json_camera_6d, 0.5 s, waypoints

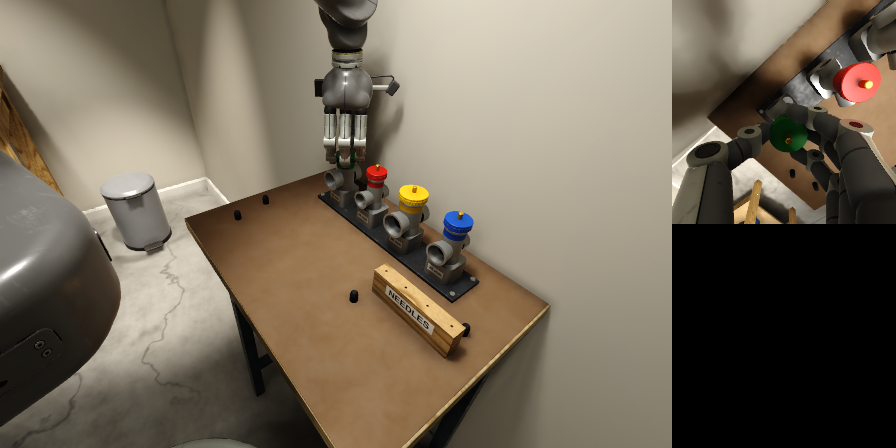R 25 -161 743, 2 80 59, -11 59 -80, 41, tips 0 -27 175, 30 12 173, 0 37 179, -30 20 175. Camera 458, 3 -79 -61
{"arm": {"position": [0.025, -0.161, 0.743], "rotation": [0.994, 0.051, -0.096, -0.107, 0.591, -0.799], "gripper": 0.041, "thumb": [0.000, -0.027, 0.175], "index": [0.030, 0.012, 0.173], "middle": [0.000, 0.037, 0.179], "ring": [-0.030, 0.020, 0.175]}}

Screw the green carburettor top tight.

{"arm": {"position": [0.022, -0.160, 0.740], "rotation": [0.999, 0.018, -0.043, -0.045, 0.592, -0.805], "gripper": 0.045, "thumb": [0.000, -0.031, 0.175], "index": [0.030, 0.014, 0.173], "middle": [0.000, 0.039, 0.179], "ring": [-0.030, 0.023, 0.175]}}
